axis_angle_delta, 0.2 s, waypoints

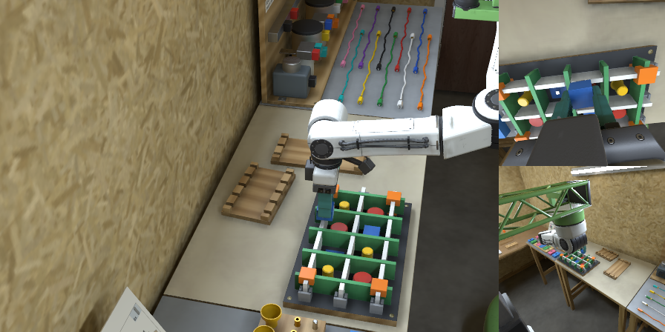R 681 349 110, 0 0 -100, 8 -100 0, 35. Base. Camera 474 1520 1081, 25 -77 -59, -96 -28 -4

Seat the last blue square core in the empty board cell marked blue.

position: -2.1 4.1 -0.5; rotation: 0.64 0.12 -0.76 0.6; gripper: 0.1
base: 0.0 0.0 0.0
